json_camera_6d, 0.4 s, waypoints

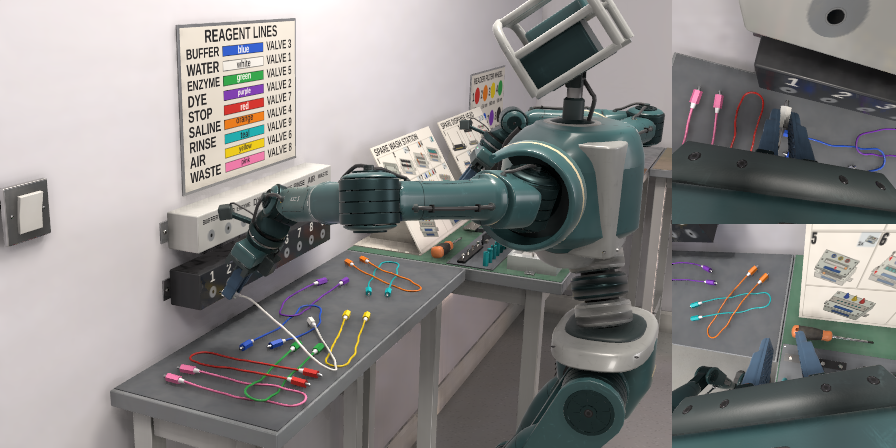R 301 -87 2132, -58 76 28, 12 -26 96, 30. L -192 122 1610, -49 75 45, 43 -25 87, 12. Base. Camera 1516, 1 -96 -26
{"right": {"position": [0.301, -0.087, 2.132], "rotation": [-0.805, -0.590, -0.062, 0.117, -0.261, 0.958], "gripper": 0.030}, "left": {"position": [-0.192, 0.122, 1.610], "rotation": [-0.760, -0.619, 0.199, 0.429, -0.247, 0.869], "gripper": 0.012}, "base": [0.000, 0.000, 0.000]}

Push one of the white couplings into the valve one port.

{"right": {"position": [0.301, -0.087, 2.132], "rotation": [-0.805, -0.590, -0.062, 0.117, -0.261, 0.958], "gripper": 0.031}, "left": {"position": [-0.209, 0.119, 1.616], "rotation": [-0.759, -0.620, 0.198, 0.428, -0.247, 0.869], "gripper": 0.000}, "base": [0.000, 0.000, 0.000]}
